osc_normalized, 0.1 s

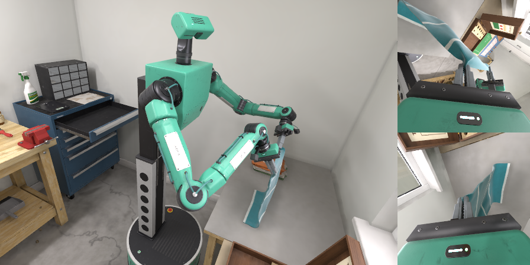R 583 -87 1190, 56 12 -82, -83 3 -56, 3. L 587 170 1181, 0 -76 -65, 43 -59 68, 5. Base. Camera 530 -927 1740, -32 83 -47, 91 41 10

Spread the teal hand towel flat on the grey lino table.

[0.086, -0.001, -0.067, -0.015, 0.028, -0.007, 1.00, 0.081, 0.000, -0.063, 0.024, -0.020, -0.004, 1.00, 0.000, 0.000, 0.000]
